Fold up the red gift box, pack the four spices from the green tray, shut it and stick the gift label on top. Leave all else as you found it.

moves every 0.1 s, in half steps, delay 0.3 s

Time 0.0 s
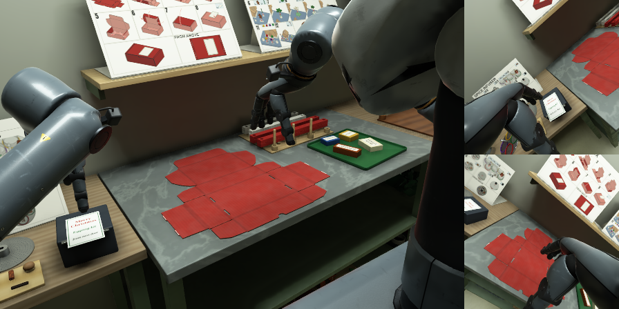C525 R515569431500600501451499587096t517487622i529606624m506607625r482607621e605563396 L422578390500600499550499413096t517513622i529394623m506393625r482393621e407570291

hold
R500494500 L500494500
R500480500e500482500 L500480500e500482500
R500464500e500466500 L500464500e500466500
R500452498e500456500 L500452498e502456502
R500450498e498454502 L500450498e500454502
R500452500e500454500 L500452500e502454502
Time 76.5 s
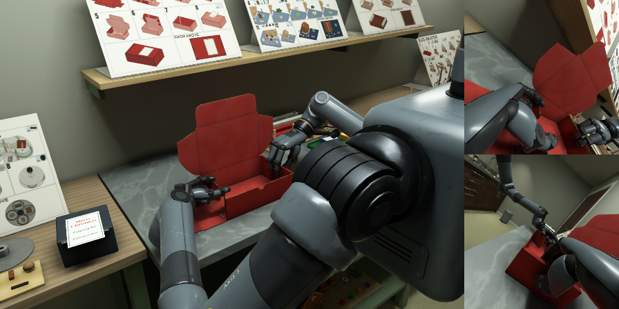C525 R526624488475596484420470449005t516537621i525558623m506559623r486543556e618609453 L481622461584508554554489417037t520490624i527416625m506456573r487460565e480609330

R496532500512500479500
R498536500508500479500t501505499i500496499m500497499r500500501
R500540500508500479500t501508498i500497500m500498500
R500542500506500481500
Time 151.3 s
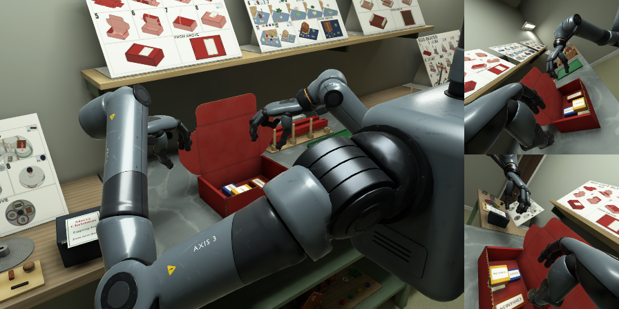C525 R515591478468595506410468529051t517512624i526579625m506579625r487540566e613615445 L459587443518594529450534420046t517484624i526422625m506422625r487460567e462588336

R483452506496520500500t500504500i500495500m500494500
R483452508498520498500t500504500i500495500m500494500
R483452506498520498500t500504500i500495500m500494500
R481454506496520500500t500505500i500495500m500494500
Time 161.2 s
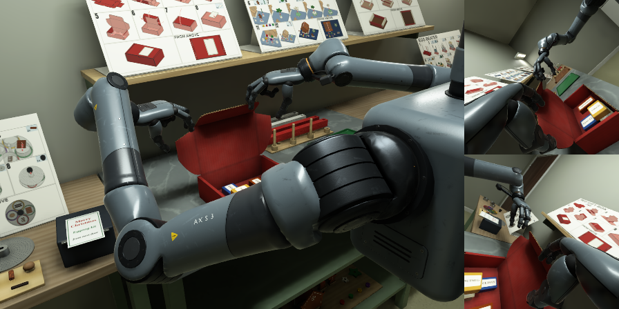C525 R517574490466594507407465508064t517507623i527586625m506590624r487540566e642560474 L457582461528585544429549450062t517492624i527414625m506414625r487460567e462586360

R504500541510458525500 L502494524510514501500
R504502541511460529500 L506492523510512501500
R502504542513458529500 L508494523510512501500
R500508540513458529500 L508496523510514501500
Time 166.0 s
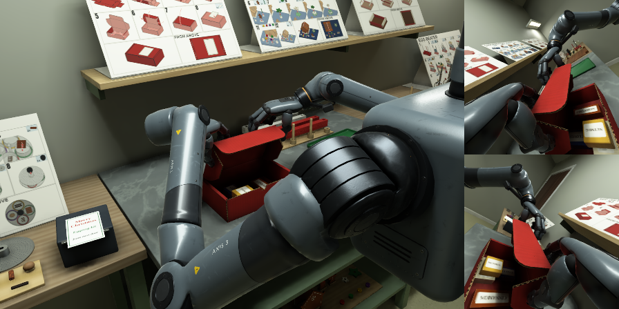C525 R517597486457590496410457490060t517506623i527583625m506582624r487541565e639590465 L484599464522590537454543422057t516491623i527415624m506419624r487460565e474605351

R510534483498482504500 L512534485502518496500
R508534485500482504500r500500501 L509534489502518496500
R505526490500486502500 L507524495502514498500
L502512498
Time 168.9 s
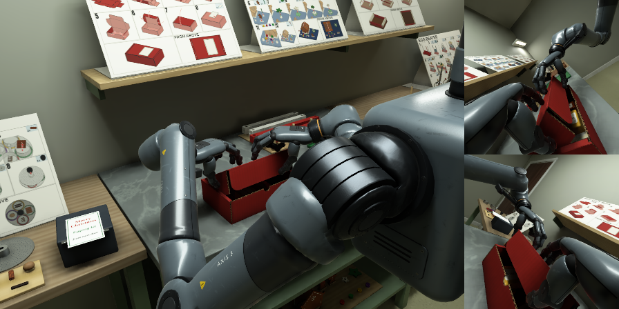C525 R516607469453588511415452520066t518506623i527589624m506587624r487540566e641609447 L488608457531589533439546435065t516495623i527411624m506415624r487460565e476607348

R496516498495500473500t498503501 L502508502495510506500r500500501
R498508500t499504500m500499500 L500504500498506502500
Rt500509500i500494500m500496500r500500499
Rt500510500r500500498
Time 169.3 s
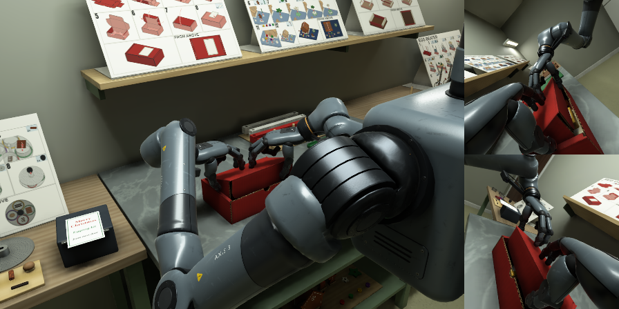C525 R515612468475597506406474523069t517504624i528590625m506587624r487540566e634605455 L489611457530592526430539440065t516494623i527412624m506413624r487460566e474605351

Rt500510500i499493500m500496500r500500497 Lm500499500
R514490499501494506500t500511500i499493500m500495500r500500497 Lt500501500i500499500m500498500
R534470497504490517500t500512500i499492501r500500497
R542470486506492525500t499511499i499492500m500495499r500500497
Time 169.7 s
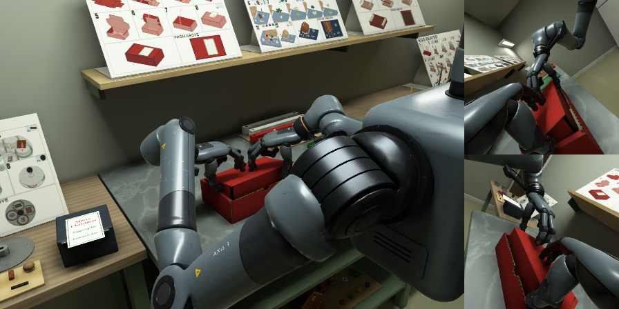C525 R515612468476597506406475523066t518505624i527590625m506586624r487540565e633605455 L489611457530592525429539441065t517494623i527412624m506413624r487460566e474605351

R537484470504496524500t499496500i500499500m500502501r500500499
R525506468502498518500t499488500i501507500m500508501r500500505
R514522479501500510500i501508500
R505520492
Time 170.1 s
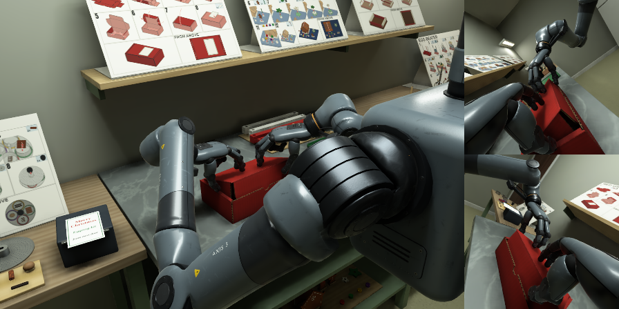C525 R522607466463593507409462517047t517517624i527581625m506580624r487540561e645606449 L489611457530592525429539441067t517495623i527411624m506411624r487460566e474605351

Ri500502500
R498504500i500501500
hold
R500500500500500500500
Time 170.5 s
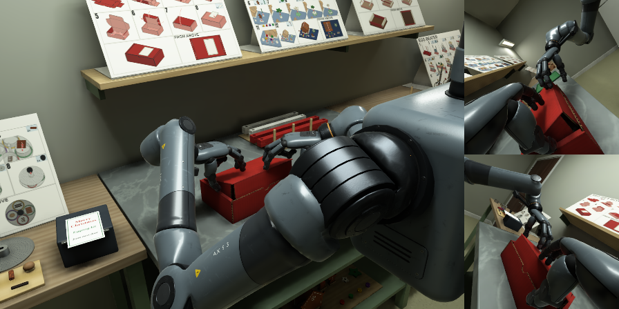C525 R524610462457590508412456517068t516505624i527589625m506589625r487540567e650608443 L489611457530592525429539441067t517495623i527411624m506411624r487460566e474605351

R500502498i500499500
R498510498i500498500 L498498500
R498522498 L496488498
R498530498 L496480498
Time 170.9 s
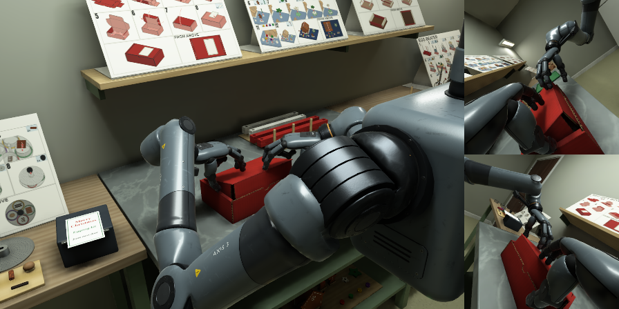C525 R524610462456590508412456517069t516504624i528591625m506589625r487540567e650608443 L489611457530592525429539441067t517495623i527411624m506411624r487460566e474605351

R498524498500500498500i500498500 L498484498
L498494498498500500500
hold
hold
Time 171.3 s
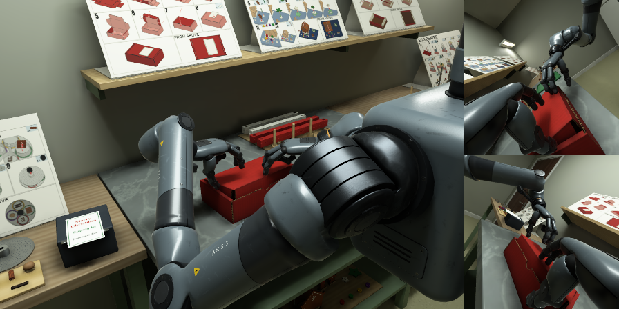C525 R524615462457590508412456517069t516504624i527589625m506589625r487540567e650609441 L488608456530592525429539441067t517495623i527411624m506411624r487460566e473604351

Rm500500499
hold
L500500502
hold
L500498502
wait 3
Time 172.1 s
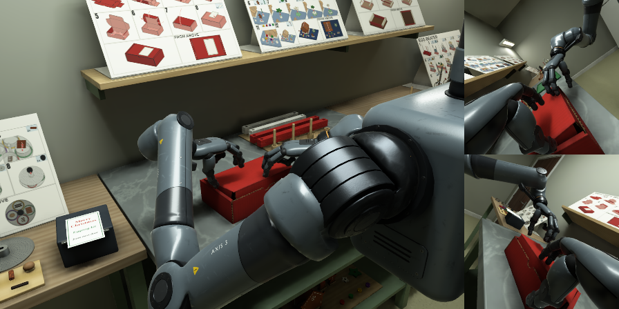C525 R524615462457590508412456517068t516504624i527589625m506589624r487540567e650609441 L488608456530592525429539440067t517495623i527411624m506411624r487460566e473604352

R501514506500496500500 L492482495
R501526512500492500500 L485462488
R501528510 L481450486
R500524502m500500501 L482452484
Rm500499501 L487470489
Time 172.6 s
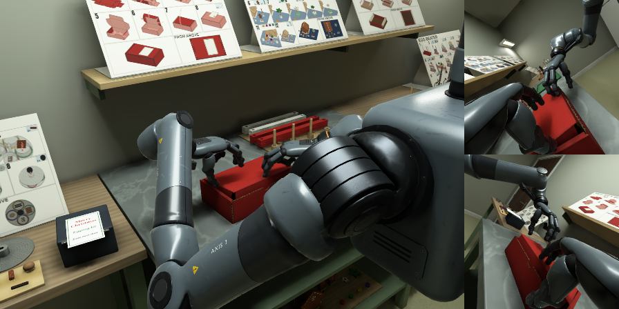C525 R524617462457590507411456515068t516504624i527589625m506589624r487540567e651608442 L487605456530592525429539440067t517495623i527411624m506411624r487460566e471602352

R500506500
Ri500501500
hold
R502496502500500498500 L492500497502496500500t500496500i500504500m500503500
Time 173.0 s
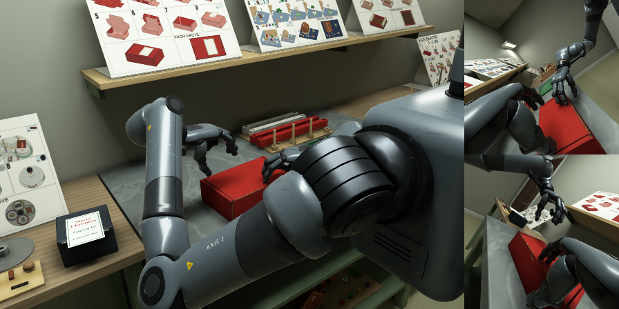C525 R524620463456590507411456514068t516504624i527588625m506590625r487540567e652608441 L484597453530592525429539440067t517495623i527411624m506411624r487460566e469600352

R511464507500496496500 L462500482506480499500t500491500i499510500m500508500
R526432519499492492500 L429502463510460497500t500487500i499513500m500512500
R548430547499486488500 L411502447512450497500t500488500i499513500m500512500
R567444575499480486500e552382562 L406502440512448497500t500498500i500501500m500501500
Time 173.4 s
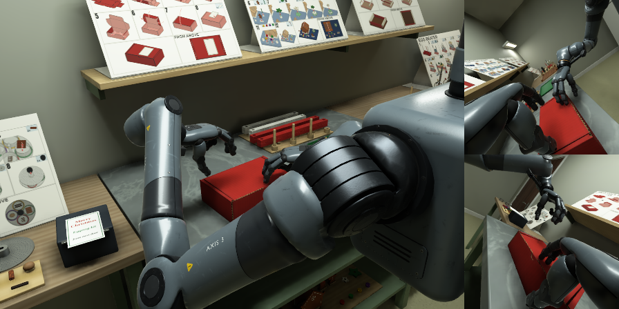C525 R525617464457590506411457513068t516504624i527589625m506589625r487540567e653606443 L480597452528592528434540437060t517492623i527415624m506414624r487460566e470601348

R575452592500478484500e544388545 L404504438510448497500t501487498i500506499m500506499r500500498
R573456594500478484500e525412531 L404504434508448497500t500499500i500502500m500504500r500500501
R562460583499480486500 L405504428508448497500t500497500m500504500r500500501
R550466565499484490500 L405504422508448497500t500497500i500501500m500501500r500500501
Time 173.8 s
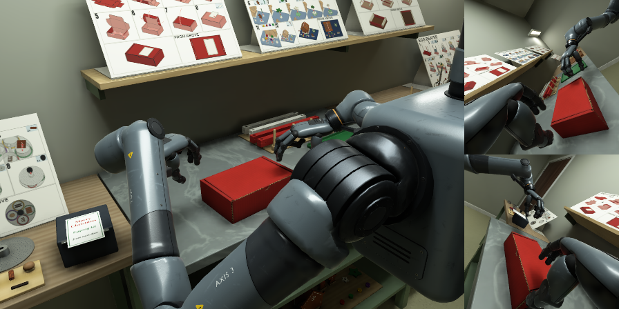C525 R538605477466594501406466501068t516504624i527589625m506589625r487540567e662585455 L459598440516588545463548420041t517481623i526424624m506423624r487460566e476605329

R530480537499490494500 L408502416506450497500t502482496i499508499m500507498r500500497
R513494513 L414502415506450497500t500498500i500501500m500501500r500500499
L418504411504452498500t500505501i500499501m500500501r500500501
L423504408504452498500t499511502r500500502e545514472
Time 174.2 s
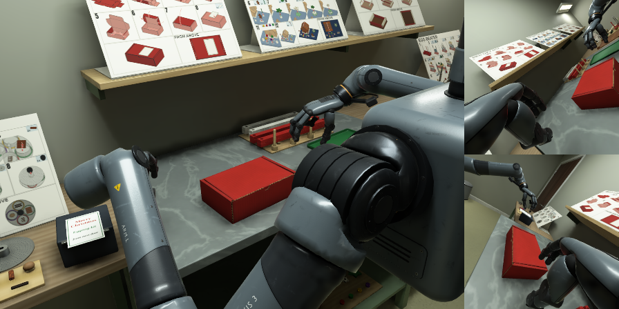C525 R549598491474596497404473489068t516504624i527589625m506589625r487540567e663576459 L438598424499585553496553415028t517473623i526429624m506428623r487460566e485608316

L429502408502454498500e544514480
L440502418502460498500
L465502450500474498500
L490502483
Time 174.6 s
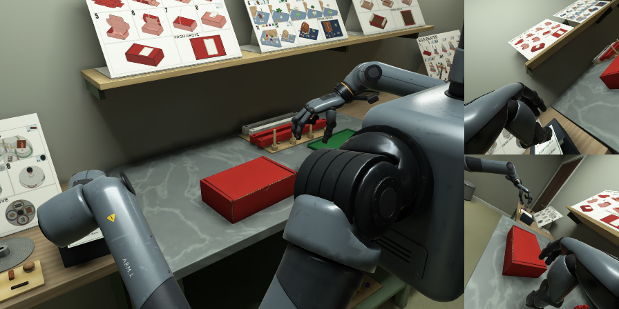C525 R550598491474597497404474489068t516504624i527589625m506589625r487540567e663576459 L419598402480583552529556423033t517478623i526428625m506428624r487460567e495611309

hold
hold
hold
hold
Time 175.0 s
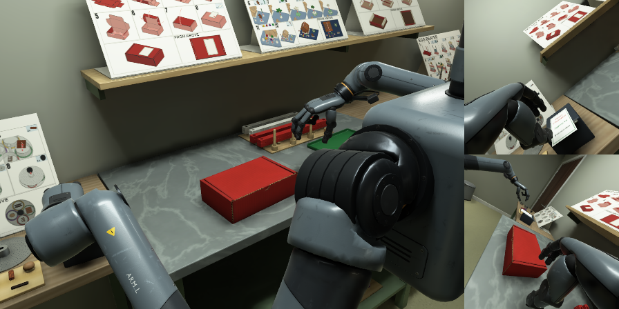C525 R550598491474597497404474489068t516504624i527589625m506589625r487540567e663576459 L416598398476583550536556425034t517478623i526428625m506428624r487460567e498612308

L500534502519502510500
L500568504538502520500
L498584502548500523500
L496578502546498521500
L491564511537498516500
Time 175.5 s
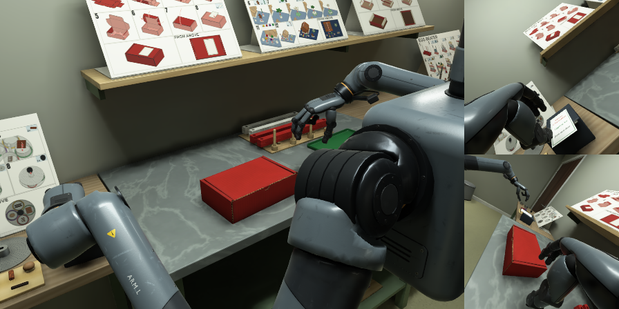C525 R550598491474597497404474489068t516504624i527589625m506589625r487540567e663576459 L416603399473577558532564430034t517478623i526428625m506428624r487460567e506616309

L487544525527498513500
L484524535515500508500
R500500500 L484510535
L490502521
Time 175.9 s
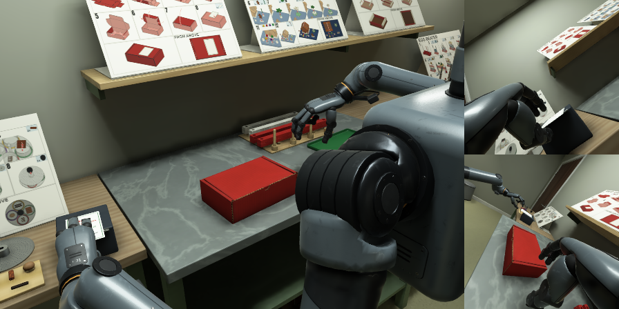C525 R550598491474597497404474489068t516504624i527589625m506589625r487540567e663576459 L414617401463551578522586454034t517478623i526428625m506428624r487460567e516623320

hold
hold
hold
Lt500497500i500504500m500503500
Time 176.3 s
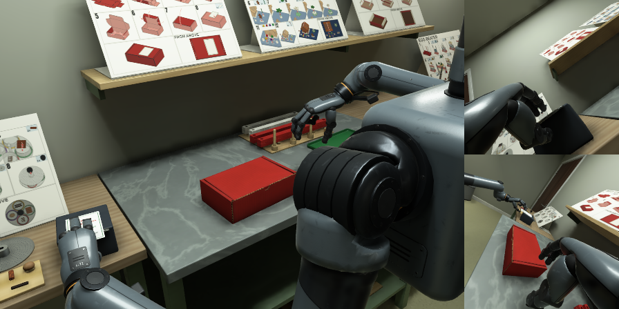C525 R549598491474597497404474489068t516504624i527589625m506589625r487540567e663576459 L411619407463547580520588458034t517478623i526428625m506428624r487460567e513624325

Lt500495500i499506500m500505500
Lt500495500i499506500
Lt500496500i499506499m500505500
Lt500496500i499506499m500505500
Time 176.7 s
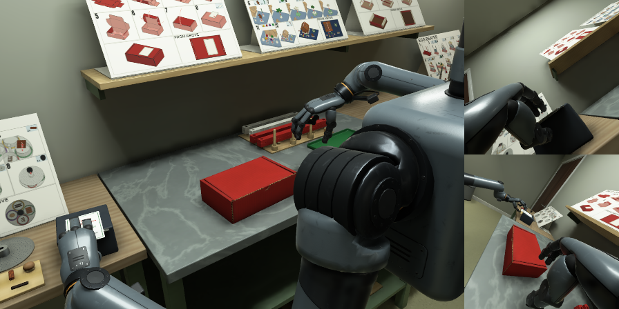C525 R549598491474597497404474489068t516504624i527589625m506589625r487540567e663576459 L411619407463547580520588458029t517476623i525431625m506431624r487460567e513624325

Li499506500m500505500
Lt500497500m500505500
Lt500496500i500504500m500505500
Lt500496500i499506500m500505500
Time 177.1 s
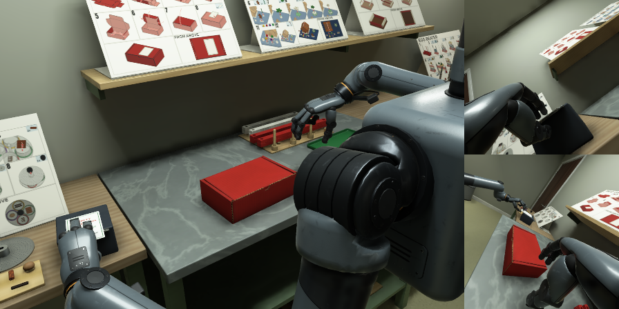C525 R549598491474597497404474489068t516504624i527589625m506589625r487540567e663576459 L411619407463547580520588458017t517472623i525439624m506437625r487460567e513624324

Lt500496500m500505500
Lt500496500i500500499m500503500
Lt500496500i500499499m500499500
Lt500496500
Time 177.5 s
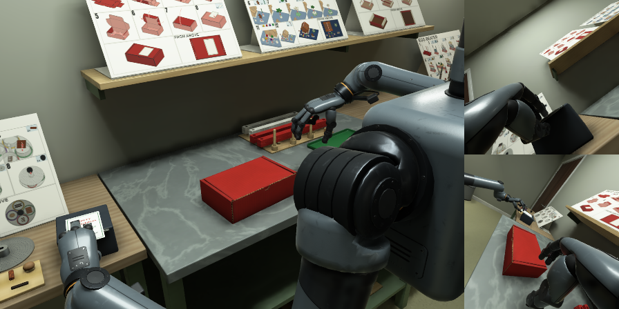C525 R550598491474597497404474489068t516504624i527589625m506589625r487540567e663576459 L412619407463547580520588458008t517467623i524443626m506443625r487460567e513624324

Lt500496500
Lt500496500
Lt500496500
Lm500501500
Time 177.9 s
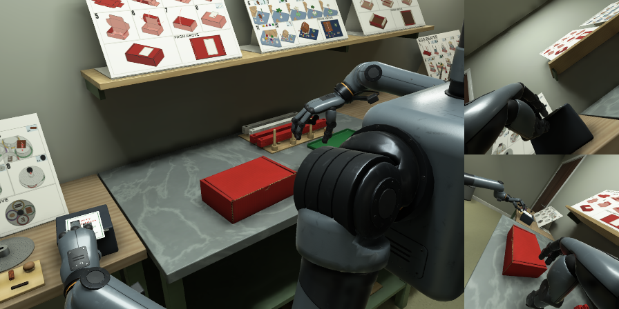C525 R549598491474597497404474489068t516504624i527589625m506589625r487540567e663576459 L412619407463547580520588458005t517463623i525441625m506441625r487460567e513624324

Lt501494498i500504499m500505498r500500499
Lt501493497r500500498
L500498500t501492497i500506499m500506498r500500497
L503494494t501492497i500506498m500506497r500500497
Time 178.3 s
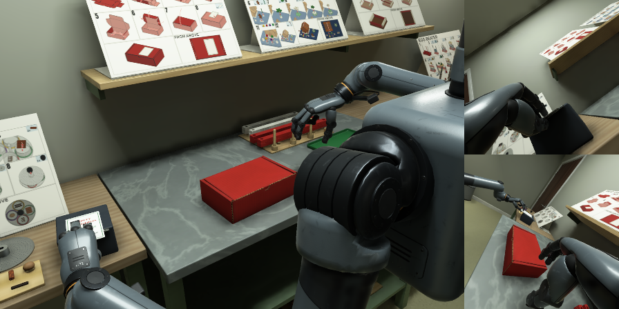C525 R550598491474597497404474489068t516504624i527589625m506589625r487540567e663576459 L412619407463547580520588458002t517460624i525441625m506441625r487460567e514624324

L505486488496500500500t501492497m500507497
L510476481492500497500t501491497i499506498r500499498
L513460473488500495500t501490496
L515446467488500495500t501489496i500506498
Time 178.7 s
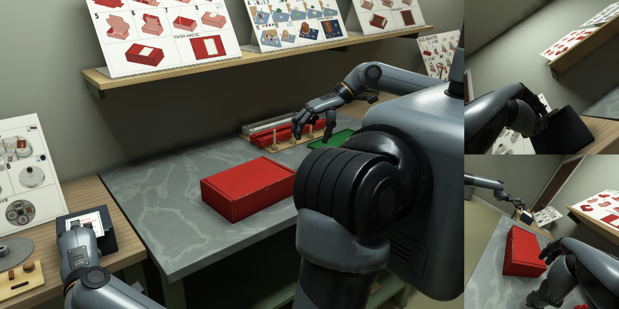C525 R549598491474597497404474490068t516504624i527589625m506589625r487540567e663576459 L412617406463548580520588457000t517458623i524444624m506444624r487460563e514624323

L517434470490500495500t501489495r500500499
L515430471492500495500t501488495i499508497m500505498
L513422473494500497500t502487495r500500499
L513420475t502486494m500506497
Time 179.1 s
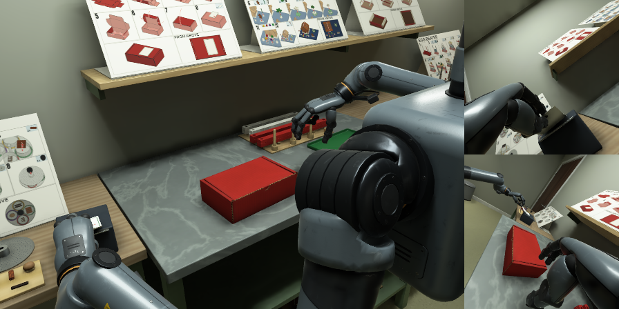C525 R550598491474597497404474489068t516504624i527589625m506589625r487540567e663576459 L415607400465555575524583450000t517457622i524444624m506445623r487459562e513620313

L510426479t502485494i499509497r500500499
L507436487t502484493i499509496m500507497
L505462494
Lt502482492i499510496m500508497r500500499
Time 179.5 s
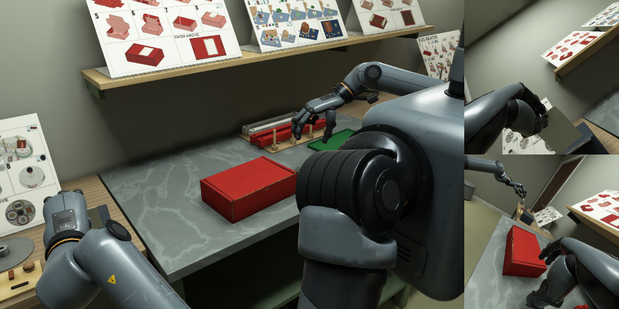C525 R549598491474597497404474489068t516504624i527589625m506589625r487540567e663576459 L418589394465558574525582448000t517457622i524444624m506445623r487459561e510616306

Lt503481492i499511496m500508496
Lt503480491
R498500500t500501500i500497500m500497500 L501498506500500498500
R491502505502494496500t500507500i499491500m500492500 L510490543491502487500t503478489i499513494m500510495r500499499
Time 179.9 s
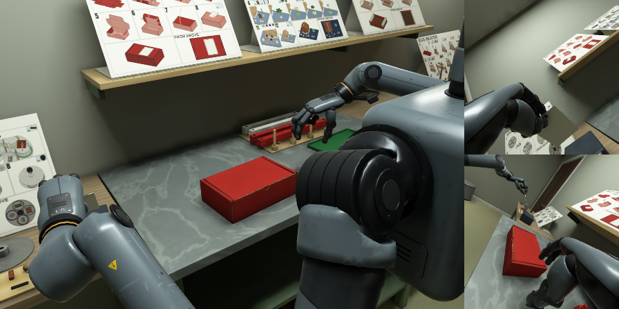C525 R549598491474597497404474489068t516504624i527589625m506589625r487540567e663576459 L418586394465558574525582448000t517456622i524445624m506446624r487459560e509615305

R485502509503488494500t500510500i499488500m500488500 L520484582481504474500
R481502510503486494500t500510500i499488500m500488500 L529482607475504467500t504476489i499514494e418486540
R479504510503486492500t500510500i500495500m500495500 L541480613473502469500e416488560
R481502508503486492500t500509500i500495500m500494500 L553480612474500475500t504475487m500511494r500500499e419486566
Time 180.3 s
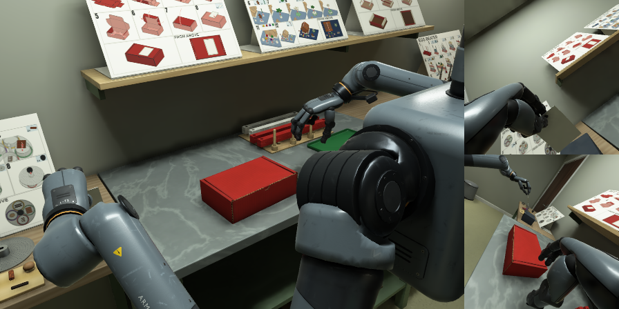C525 R548598492476597497404476485056t517510624i527581625m506582625r487540567e660576461 L421584402473566570532575442000t517456622i524445624m506446624r487458559e502613306

R481500506503486494500t500502499m500497499 L561484609474496479500t504474487i499516493m500512494e422482573
R481502508503486494500t501513497i499490498m500489497r500500498 L568488605475494485500t504473486e434480578
R481502508503486494500t500502500i500498500m500499500r500501500 L572492604479492492500
R481502508503488494500t501511498i500496499m500496499r500500499 L578500600482490498500t505472485i499517492m500513493r500500499
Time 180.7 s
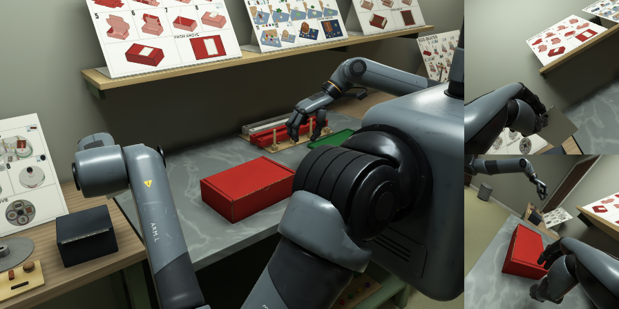C525 R544599494482598497405481475037t517520624i526574625m506573625r487540567e652577466 L432582426487583555545554429000t517456622i524444624m506446624r487458558e484610321

R481502508503488494500t500496501i500503501m500504501r500500501 L583506593486490503500t505471484i499518492m500514492
R481502508503486492500 L589510589491490509500
R481502508503486492500i500503501m500503501 L592514584497488514500t505470483i498519491m500515492r500499499
R481502508503486494500 L597520576504488519500
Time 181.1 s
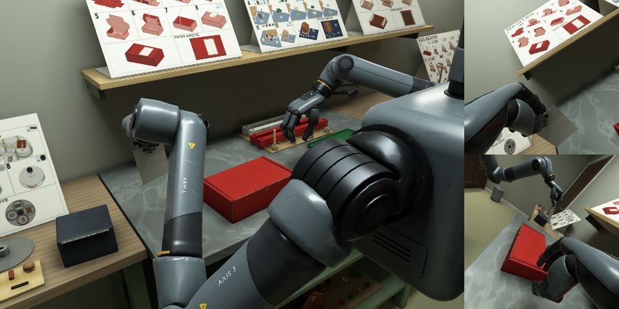C525 R540600495487599496407486465025t517527622i526569624m506569624r487540566e644577469 L449582447486590541551542425000t517456622i524445624m506446624r487458557e475606339

R483502506505486494500 L604524569510490521500
R481502506505486494500 L609526559516494524500
R481502506503488494500 L610528549522496524500e539526534
R481502508503488492500 L613530539528498523500e540526522
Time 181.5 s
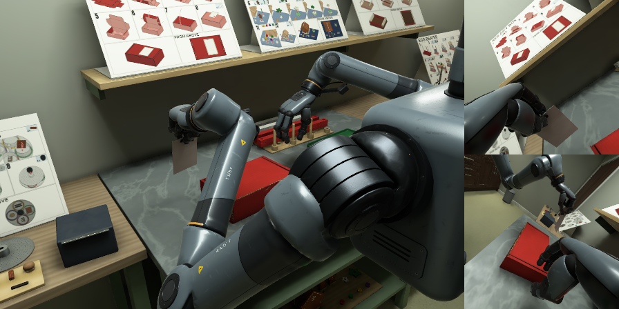C525 R536600497492600497411492455034t517522623i526572625m506572624r487540567e636576473 L469585463470586541551550431000t517456622i524445624m506446624r486457557e478608355

R481502506503486492500 L616532530530500523500e541524514
R481500506503486494500 L613532519532504521500e538522506
R483502506503488494500 L601528510530506517500e530518503
R487500505502492496500 L562518504519504510500
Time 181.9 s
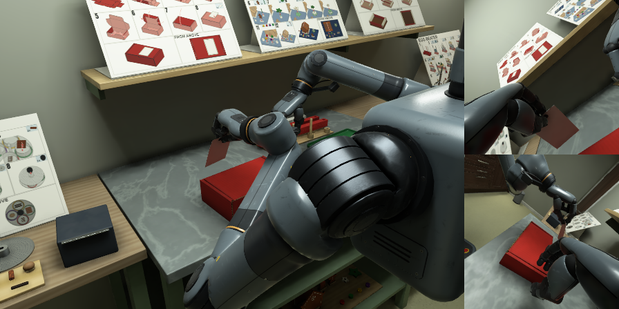C525 R532601499498600499416497446034t517522623i526572625m506572625r487540567e627574475 L494591473455570555542571444000t517456622i524445624m506446624r486457557e487613361

R496500502 L520508502
hold
L496500500500502500500
hold
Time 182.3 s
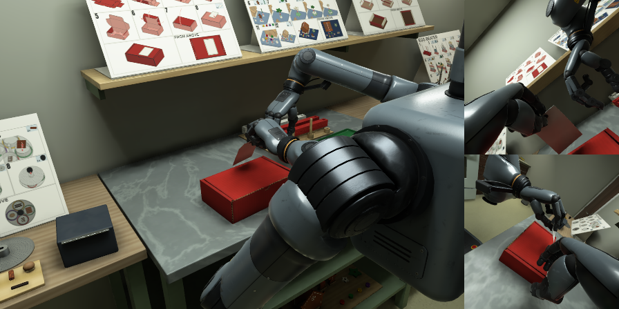C525 R530601500500600500419500441034t517522623i526572625m506572625r487540567e622573476 L508594474451557566534582454000t517456622i524445624m506446624r486457556e491616362

hold
hold
hold
R482502484 L504512498
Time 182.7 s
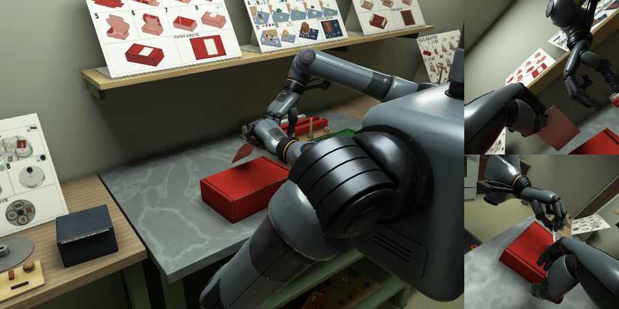C525 R530601500500600500419500441034t517522623i526572625m506572625r487540567e622573476 L508594474452557566534582454000t517456622i524445624m506446624r486457557e490616361

R463504468 L508526497
R456506461 L509534493
R456506461 L509538487
R458506462 L514542481
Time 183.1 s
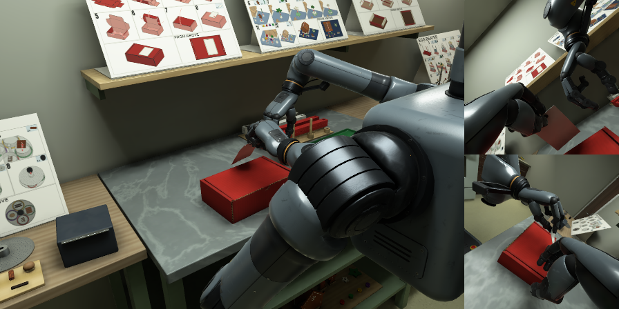C525 R526602497500600500419500441034t517522623i526572625m506572625r487540567e620574476 L509597474452557566534582454000t517456622i524445624m506446624r486457557e491616360

R460506462 L518544478e504506478
R460508462 L516540480e502504482
R460512462 L514538481e504504484
R462516462 L509532487e503504486
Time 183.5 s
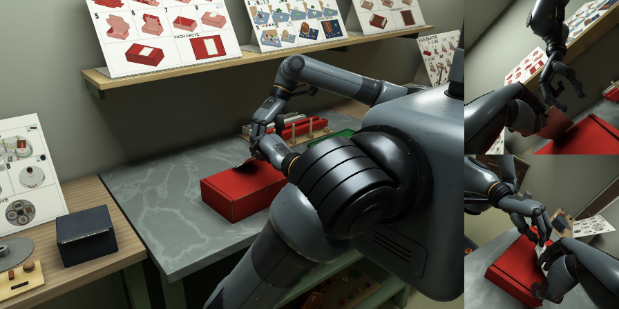C525 R517603489500600500419500441034t517522623i526572625m506572625r487540567e614575475 L512606470452557566534582454000t517456622i524445624m506446624r486457556e492618356

R466520462 L507526491e503502490
R475530469 L505514494
R482542478
R491542489 L500500500
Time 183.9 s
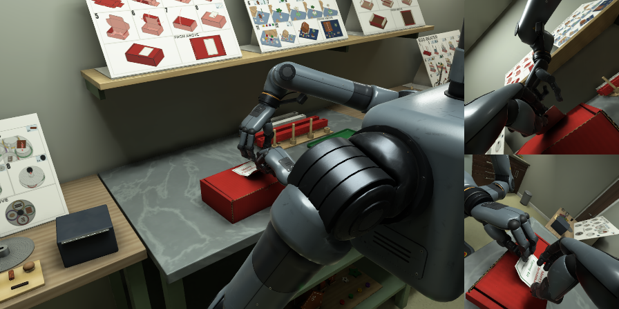C525 R508606481501600500419500441034t517522623i526572625m506572625r487540567e609577474 L514613467452557566534582454000t517456622i524445624m506446624r486457557e492619352

R498532496
R500522500e504502500
R502520500
R502524500
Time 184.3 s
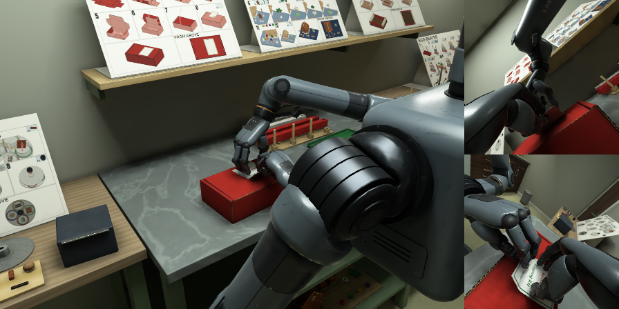C525 R506614478500600500419500441034t517521623i526572625m506572624r487540567e607581473 L514614467452557566534582454000t517456622i524445624m506446624r486457557e493619352

R502524500 Lt506469483m500514492
R502524500
Rt499501501
Rm500501501
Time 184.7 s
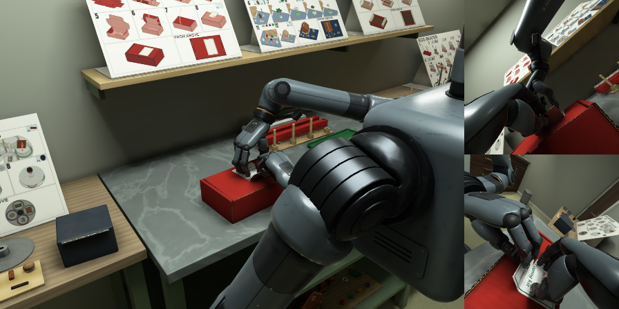C525 R505615478500600500419500441035t517521623i526572625m506572624r487540567e608580473 L514615467452558566534582453000t517456622i524445624m506446624r486457556e492619352

hold
Lt505476488i499515493m500511494
Rt498501500 L502490498t501492497i500505498m500504498
L502488498t500501500i500499500m500499500
Rt498502500 L502486496t500501500i500498500
